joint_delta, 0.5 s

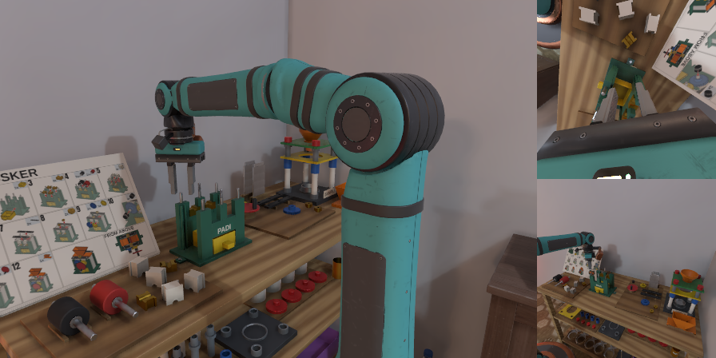R joints 5 -3 97 0 86 46, 621 -50 199, 0 -1 -100, 78 63 0, 33. Base. Camera -149 453 464, 66 -70 -26, -73 -69 0

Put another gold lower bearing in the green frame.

R380442615503443376500 B500500500
